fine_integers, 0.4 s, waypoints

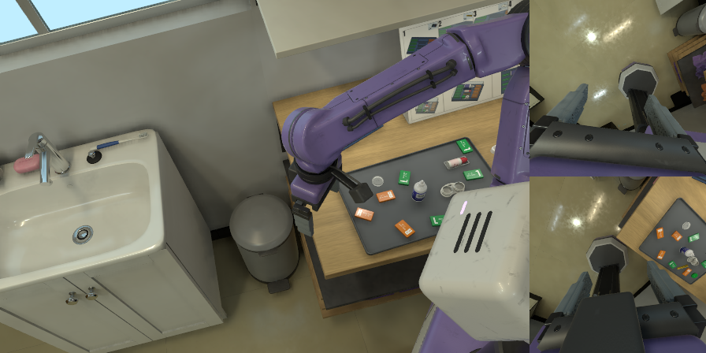R 369 -181 1126, 0 0 -100, 0 -100 0, 94. L 339 340 1205, 0 0 -100, 0 -100 0, 94. Base. Camera 160 169 1827, 39 -42 -82, -85 -51 -14
36873,-18071,112592,31407,24,20,9400,33907,33976,120507,31387,2,24,9400,0,0,0

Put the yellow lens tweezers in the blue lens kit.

36998,-18106,112562,31421,27,11,9400,34011,33805,120507,31412,137,-37,9400,4054,-448,-2297
